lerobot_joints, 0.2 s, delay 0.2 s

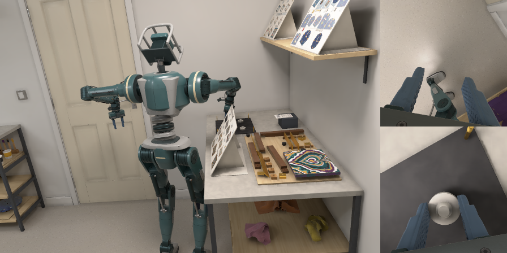R joints 81 23 -113 46 -62 62 -78, 597 -192 41, -2 25 -97, 100 6 0, 38. L joints 91 106 -114 105 -96 68 -126, 257 551 81, 0 -1 -100, 81 -58 0, 52. Torso joints 461. Base. Camera -1507 -819 770, 86 38 -33, 37 -92 -11
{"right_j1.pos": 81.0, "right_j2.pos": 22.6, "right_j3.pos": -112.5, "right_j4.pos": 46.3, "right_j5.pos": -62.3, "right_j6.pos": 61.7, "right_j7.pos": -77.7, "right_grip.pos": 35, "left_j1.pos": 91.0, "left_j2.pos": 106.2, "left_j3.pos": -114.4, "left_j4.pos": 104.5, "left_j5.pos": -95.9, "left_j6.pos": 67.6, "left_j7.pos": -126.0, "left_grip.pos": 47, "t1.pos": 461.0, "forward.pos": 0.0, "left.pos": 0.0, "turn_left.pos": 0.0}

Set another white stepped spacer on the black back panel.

{"right_j1.pos": 79.7, "right_j2.pos": 21.7, "right_j3.pos": -112.3, "right_j4.pos": 44.6, "right_j5.pos": -62.3, "right_j6.pos": 61.2, "right_j7.pos": -78.4, "right_grip.pos": 28, "left_j1.pos": 91.0, "left_j2.pos": 106.2, "left_j3.pos": -114.4, "left_j4.pos": 104.5, "left_j5.pos": -95.9, "left_j6.pos": 67.6, "left_j7.pos": -126.0, "left_grip.pos": 47, "t1.pos": 461.0, "forward.pos": 0.0, "left.pos": 0.0, "turn_left.pos": 0.0}
